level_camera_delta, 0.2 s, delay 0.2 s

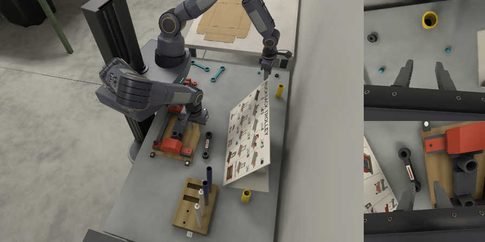R -26 947 655, 3 100 -2, -93 3 37, 33. L 360 968 983, 8 99 -6, -49 -1 -87, 41. Base. Camera 1095, -8 80 59, 100 10 0

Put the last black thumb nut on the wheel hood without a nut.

R500500500 L561534575505504505500
